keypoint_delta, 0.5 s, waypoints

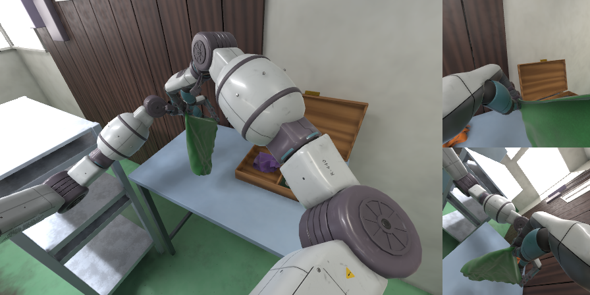R -138 316 618, 0 95 32, -89 -15 44, 0, tips 18 52 153, 30 62 155, 7 65 154. L -64 456 788, 65 75 -8, -56 41 -71, 0, tips 21 -50 154, 31 -63 155, 4 -58 153. Base. Camera 1554, -5 61 79, 100 8 0

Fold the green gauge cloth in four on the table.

R500500500500500500500500500t507535483i498477489m500489495 L501499500498502500498502500t505464483i497526488m503509495 B500500500
